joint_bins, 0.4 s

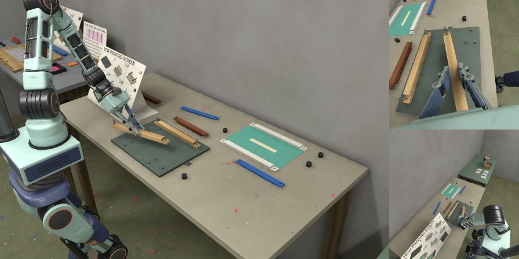R joints -50 30 -28 139 122 -36 -28, 370 -57 87, 20 -67 -72, -96 -29 1, 23. Torso joints 391. Base. Camera -310 -1213 879, 56 65 -52, 74 -67 -4

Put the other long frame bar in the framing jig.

145 135 122 127 154 127 128 0 128 128 128 128
